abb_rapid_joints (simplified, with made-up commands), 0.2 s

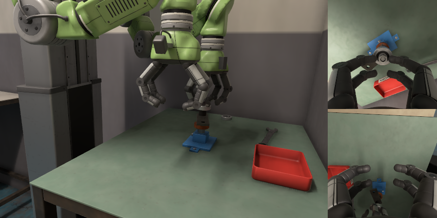R joints 2 -63 72 104 120 148 -56, 288 -205 150, 0 0 -100, -99 11 0, 47, tips 18 -31 131, 18 31 130, -18 32 131, -18 -32 131. L joints -39 -26 62 78 61 -149 -32, 350 -23 120, 0 0 -100, 67 74 0, 23, tips 18 19 131, 18 -19 131, -18 -19 130, -18 18 130. Torso joints 815. Base. Camera 373 -645 260, -22 94 -25, 97 24 3
T_ROB_R: MoveAbsJ [2.0,-63.0,71.9,104.3,119.5,148.4,-56.2], v10, fine, tool0;
T_ROB_R: g_MoveTo 46.5;
T_ROB_R: Set_thumb [18.2,-31.2,130.8];
T_ROB_R: Set_index [18.4,31.3,130.4];
T_ROB_R: Set_middle [-18.4,31.7,130.9];
T_ROB_R: Set_ring [-18.4,-31.5,130.8];
T_ROB_L: MoveAbsJ [-39.4,-26.2,61.7,77.7,60.9,-149.2,-31.8], v10, fine, tool0;
T_ROB_L: g_MoveTo 22.7;
T_ROB_L: Set_thumb [18.4,19.3,130.8];
T_ROB_L: Set_index [18.4,-19.4,130.7];
T_ROB_L: Set_middle [-18.4,-18.5,130.5];
T_ROB_L: Set_ring [-18.4,18.3,130.0];
Set_torso [815.3];
Set_base [0.0,0.0,0.0];

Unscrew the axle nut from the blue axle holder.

T_ROB_R: MoveAbsJ [2.0,-62.9,71.7,104.4,119.6,148.2,-56.1], v10, fine, tool0;
T_ROB_R: Set_thumb [18.2,-31.9,131.1];
T_ROB_R: Set_index [18.4,31.2,130.6];
T_ROB_R: Set_middle [-18.4,31.7,131.0];
T_ROB_R: Set_ring [-18.4,-31.6,130.9];
T_ROB_L: MoveAbsJ [-40.7,-26.7,61.3,78.7,60.8,-148.8,-60.7], v50, fine, tool0;
T_ROB_L: g_MoveTo 22.5;
T_ROB_L: Set_thumb [18.4,19.2,130.8];
T_ROB_L: Set_index [18.4,-19.4,130.9];
T_ROB_L: Set_middle [-18.4,-19.2,131.1];
T_ROB_L: Set_ring [-18.4,18.5,130.1];
Set_torso [816.2];
Set_base [0.1,0.0,0.0];
